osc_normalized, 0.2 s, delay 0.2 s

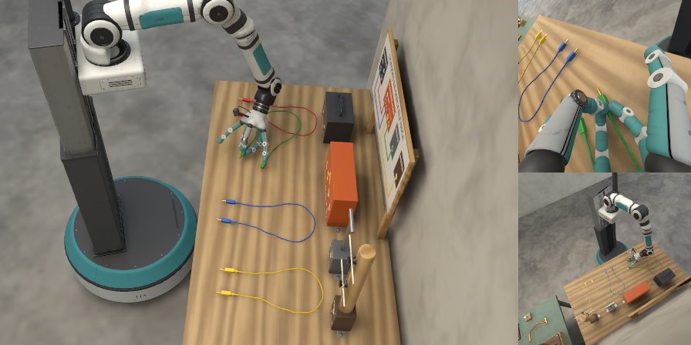R 480 -184 44, -48 -58 -66, 42 50 -75, 4, tips 0 -4 136, 90 -29 145, 12 6 142, -12 6 142, -90 -29 145. Base. Camera 148 -1458 1600, 18 59 -79, 97 -24 5

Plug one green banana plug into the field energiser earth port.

[0.001, -0.003, 0.050, 0.000, 0.000, 0.000, 1.00, 0.000, 0.000, 0.000, 0.002, 0.000, -0.008, 0.000, 0.000, 0.000, 0.000, 0.000, 0.000, 0.000, 0.000, 0.000, 0.000, 0.000, 0.000]
